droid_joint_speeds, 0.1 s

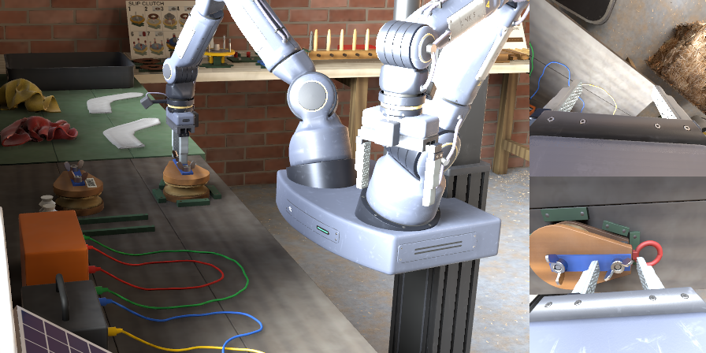R joints 32 28 -43 102 18 39 106, 229 -577 81, 0 0 -100, -11 -99 0, 58. L joints 7 -14 -18 114 -24 72 4, 259 400 287, 0 0 -100, -39 92 0, 110. Torso joints 524. Base. Camera 1042 1470 695, -44 -85 -29, -89 45 3

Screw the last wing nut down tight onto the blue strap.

[0.46, -0.11, 0.58, -0.06, -0.41, 0.00, -1.91, 0.47, 0.00, 0.00, 0.00, 0.00, 0.00, 0.00, 0.00, 0.00, 0.000, 0.000, 0.000, 0.00]
